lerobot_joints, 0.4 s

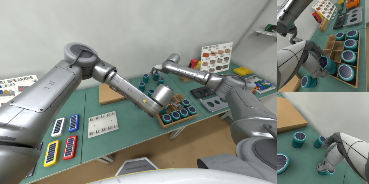R joints 55 54 -57 92 62 -52 22, 751 -251 127, -2 1 -100, 88 47 -1, 67, tips 12 9 134, 25 92 136, 7 93 136, -11 43 71. L joints 96 11 -101 114 40 -68 106, 451 -225 149, 0 0 -100, -82 57 0, 50, tips 13 -16 134, 26 -81 136, 7 -81 136, -11 -47 60. Torso joints 733. Base. Camera 135 -13 650, 66 -9 -74, -14 -99 0
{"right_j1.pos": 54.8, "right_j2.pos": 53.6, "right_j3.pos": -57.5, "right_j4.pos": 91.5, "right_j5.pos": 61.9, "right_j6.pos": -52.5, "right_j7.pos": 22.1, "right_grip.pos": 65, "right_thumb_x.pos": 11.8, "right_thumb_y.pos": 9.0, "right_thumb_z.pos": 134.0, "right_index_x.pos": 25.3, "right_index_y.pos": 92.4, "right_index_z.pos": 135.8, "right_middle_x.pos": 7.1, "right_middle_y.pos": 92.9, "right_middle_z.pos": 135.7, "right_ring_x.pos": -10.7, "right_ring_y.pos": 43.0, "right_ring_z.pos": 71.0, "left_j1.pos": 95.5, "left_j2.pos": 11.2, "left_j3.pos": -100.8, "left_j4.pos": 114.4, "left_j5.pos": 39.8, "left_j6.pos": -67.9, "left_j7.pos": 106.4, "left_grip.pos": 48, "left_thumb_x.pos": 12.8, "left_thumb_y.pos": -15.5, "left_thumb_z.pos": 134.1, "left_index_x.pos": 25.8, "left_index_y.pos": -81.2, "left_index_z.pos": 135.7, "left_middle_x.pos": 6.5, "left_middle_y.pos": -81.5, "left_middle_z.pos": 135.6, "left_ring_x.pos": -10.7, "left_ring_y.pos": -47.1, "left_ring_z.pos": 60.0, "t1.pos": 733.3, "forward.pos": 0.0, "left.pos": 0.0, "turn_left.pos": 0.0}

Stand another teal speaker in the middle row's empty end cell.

{"right_j1.pos": 61.5, "right_j2.pos": 39.7, "right_j3.pos": -59.2, "right_j4.pos": 72.5, "right_j5.pos": 55.8, "right_j6.pos": -52.8, "right_j7.pos": 26.9, "right_grip.pos": 65, "right_thumb_x.pos": 11.6, "right_thumb_y.pos": 8.4, "right_thumb_z.pos": 134.0, "right_index_x.pos": 25.3, "right_index_y.pos": 92.5, "right_index_z.pos": 135.8, "right_middle_x.pos": 7.1, "right_middle_y.pos": 93.3, "right_middle_z.pos": 135.7, "right_ring_x.pos": -10.8, "right_ring_y.pos": 43.6, "right_ring_z.pos": 70.7, "left_j1.pos": 95.6, "left_j2.pos": 11.2, "left_j3.pos": -100.8, "left_j4.pos": 114.3, "left_j5.pos": 39.8, "left_j6.pos": -67.8, "left_j7.pos": 106.3, "left_grip.pos": 33, "left_thumb_x.pos": 13.9, "left_thumb_y.pos": -34.1, "left_thumb_z.pos": 131.9, "left_index_x.pos": 24.7, "left_index_y.pos": -72.4, "left_index_z.pos": 134.2, "left_middle_x.pos": 6.8, "left_middle_y.pos": -72.1, "left_middle_z.pos": 133.3, "left_ring_x.pos": -10.7, "left_ring_y.pos": -46.5, "left_ring_z.pos": 60.2, "t1.pos": 733.3, "forward.pos": 0.0, "left.pos": -0.1, "turn_left.pos": 0.0}
